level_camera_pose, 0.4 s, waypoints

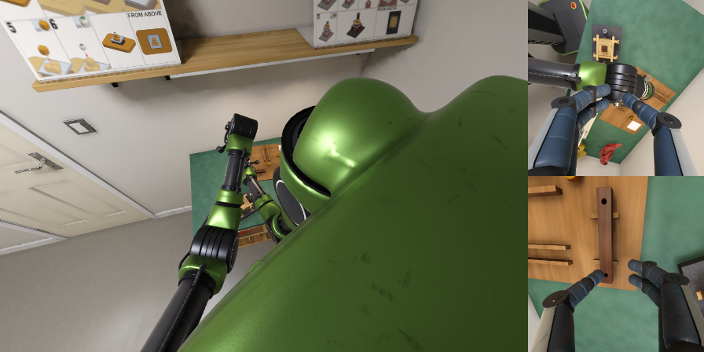R -100 886 590, 7 98 20, 24 18 -96, 34, tips 0 -26 146, 12 25 147, -12 25 147. L -102 600 467, 1 100 0, -56 1 83, 16, tips 0 17 146, 12 -16 146, -12 -16 147. Base. Head -54 57. Camera 1801, 0 84 54, 100 0 0
R475722397507598520524518404034t500500500i500500500m500500500 L474650367501600500444501583016t500500500i500500500m500500500 B500500500 E500500

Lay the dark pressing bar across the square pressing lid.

R482725405531595504513500401034 L474650367501600499444501583017t500499500
